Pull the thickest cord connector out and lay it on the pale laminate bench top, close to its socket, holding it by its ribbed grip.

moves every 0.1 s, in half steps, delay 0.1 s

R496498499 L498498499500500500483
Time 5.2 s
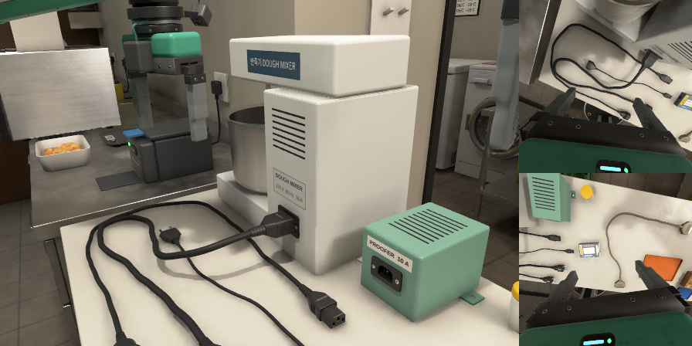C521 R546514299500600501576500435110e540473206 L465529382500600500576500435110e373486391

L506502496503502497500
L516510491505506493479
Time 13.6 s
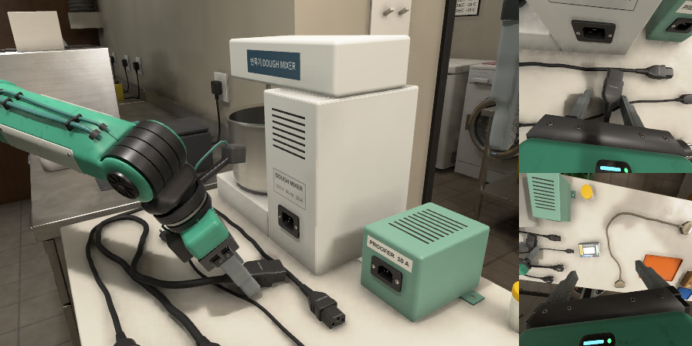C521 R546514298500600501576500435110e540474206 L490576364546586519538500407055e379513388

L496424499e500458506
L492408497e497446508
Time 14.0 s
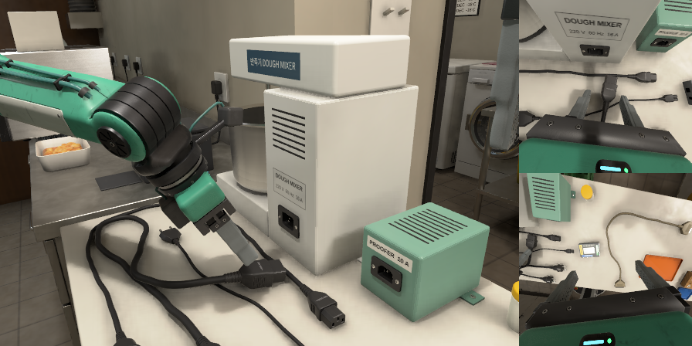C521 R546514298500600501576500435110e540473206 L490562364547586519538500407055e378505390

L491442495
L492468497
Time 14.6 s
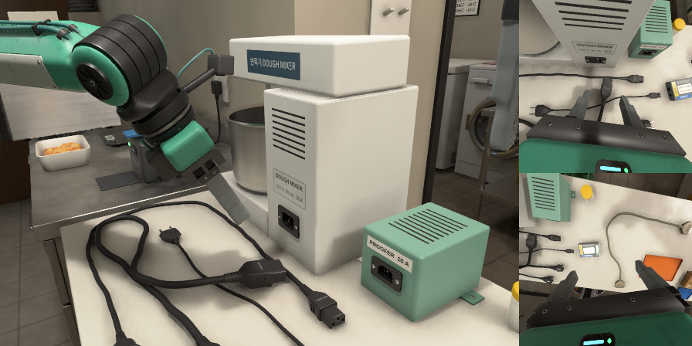C521 R546514298500600501576500435110e540473206 L488549363546586519538500407055e377498391

hold
hold
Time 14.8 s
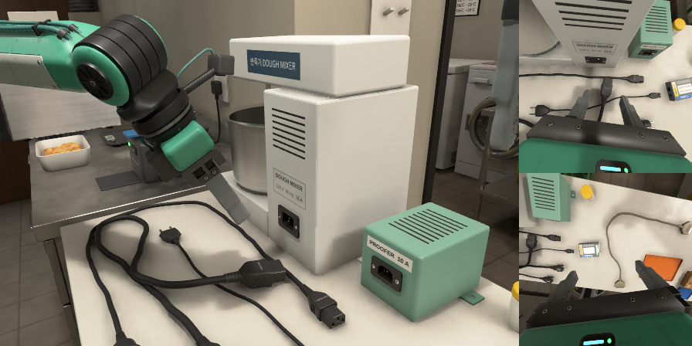C521 R546514298500600501576500435110e540473206 L488549363546586519538500407055e377498391

hold
hold
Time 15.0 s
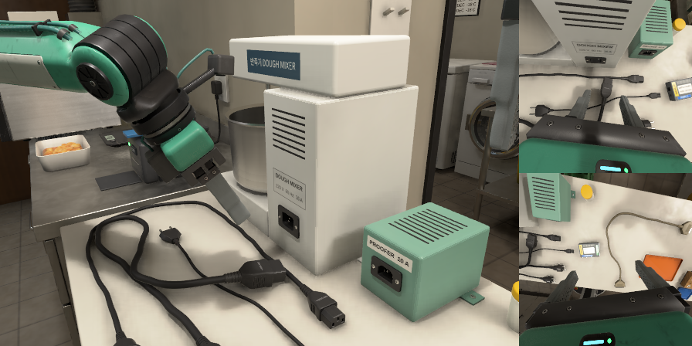C521 R546514298500600501576500435110e540473206 L488549363546586519538500407055e377498391

hold
hold
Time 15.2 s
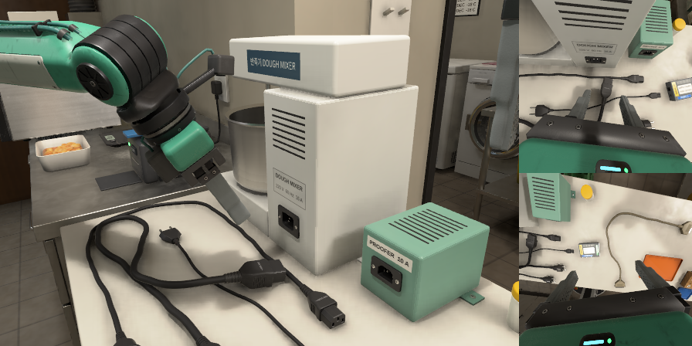C521 R546514298500600501576500435110e540473206 L488549363546586519538500407055e377498391

done
